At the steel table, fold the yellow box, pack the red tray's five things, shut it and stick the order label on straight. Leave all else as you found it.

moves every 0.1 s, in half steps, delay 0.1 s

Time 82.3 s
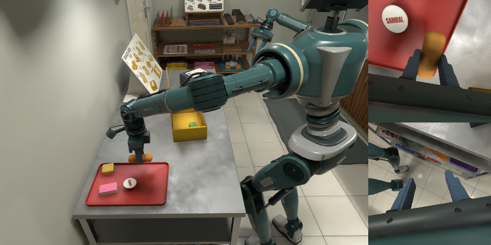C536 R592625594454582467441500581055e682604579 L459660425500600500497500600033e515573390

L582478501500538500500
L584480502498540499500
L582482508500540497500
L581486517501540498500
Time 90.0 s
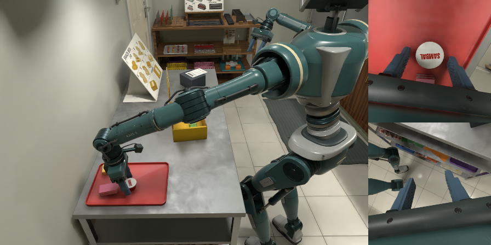C536 R592625594454582467441500581055e682605579 L447675405518598502511500401069e506589401

hold
L500498500500500500481
hold
hold
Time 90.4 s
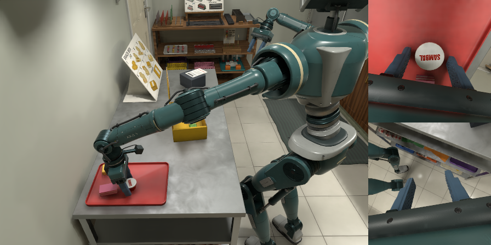C536 R592625594454582467441500581055e682605579 L447675405518598502511500401062e505590402

hold
hold
hold
L500500500500500500497
hold
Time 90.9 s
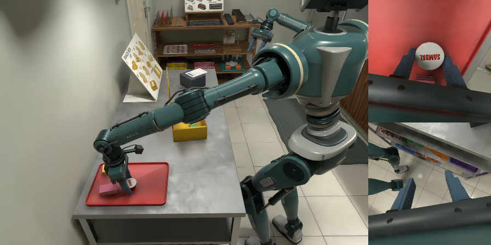C536 R592625594454582467441500581055e682605579 L447675405518598502511500401050e505590402

L500500500500500500497
L500500500500500500497
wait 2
L508482506
L524448514500496500500
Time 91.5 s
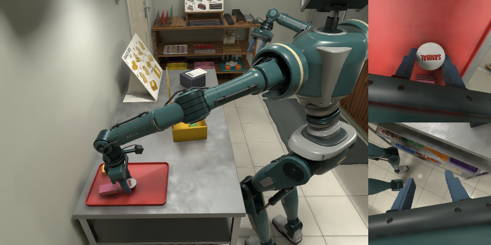C536 R592625594454582467441500581055e682605579 L447675405518598502511500401046e505590402

L538428519500490500500
L542436520500482500500
L541456521500474500500
L540472520500468500500
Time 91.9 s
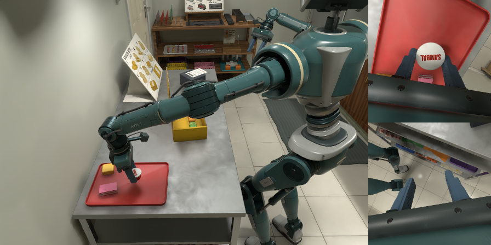C536 R593625594454582467441500581055e682605579 L454664408517599503518500402046e511579393

L540482520501464498500
L540488520503460500500e530476475
L541490521503460500500
L540490520500460500500
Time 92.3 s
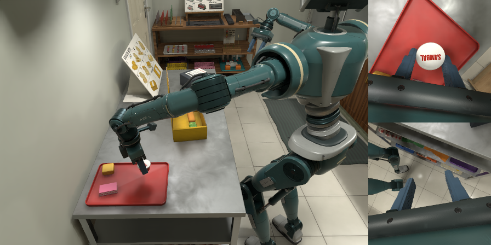C536 R592625594454582467441500581055e682605579 L462659413515599507542500409046e517572388

L541490519498460499500
L540490520501460498500
L540490520501462498500
L540490520500462500500
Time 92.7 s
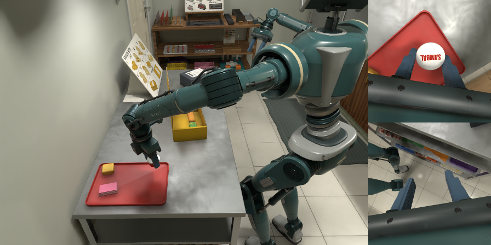C536 R592625594454582467441500581055e682605579 L470657417513599511567500425046e523566384

L540490520500460500500
L540488520500460500500
L540490520501460498500
L541492521501460498500
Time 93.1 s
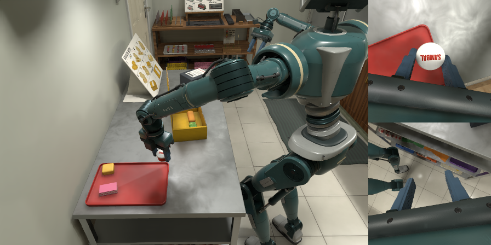C536 R592625594454582467441500581055e682605579 L479655421509599514585500447046e528560382

L542494524500460500500
L541494529500462500500
L543494533500462500500
L544496535500460500500
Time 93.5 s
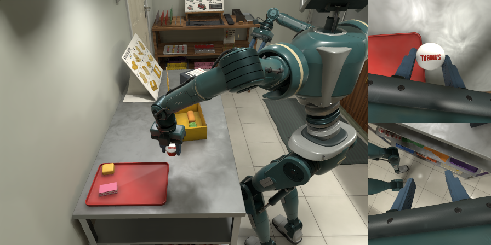C536 R592625594454582467441500581055e682605579 L487654426504599516597500474046e533554382

L544500538501460498500
L544500538503460500500
L544500538501460498500
L544498538500460500500e492464533
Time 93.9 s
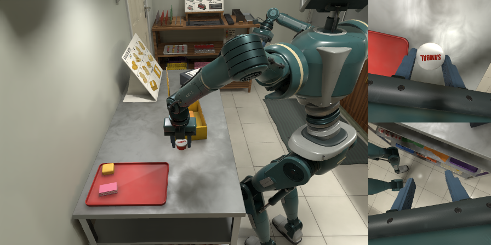C536 R592625594454582467441500581055e682605579 L496653434500598517600500502046e534548385

L543500540500460500500
L542500541501460498500
L535500544501460498500
L527502548500460500500
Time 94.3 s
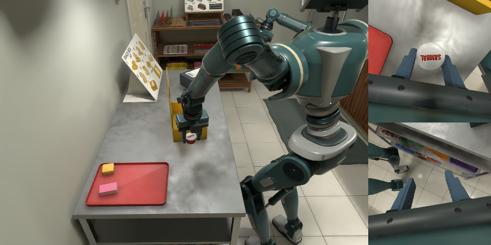C536 R592625594454582467441500581055e682605579 L505653442495599516595500530046e532541392

L517502556500460500500
L505502562501458498500
L495502567501458498500
L487504571500460500500
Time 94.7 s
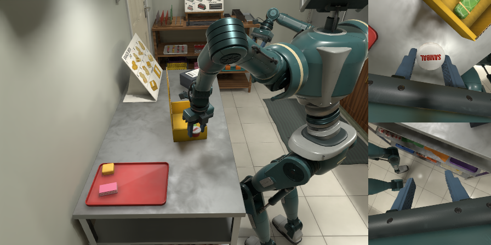C536 R592625594454582467441500581055e682605579 L509653454490599514583500556046e524545395

L482502575502460501500
L478502577502460501500
L477504579500460500500
L475504578501460498500
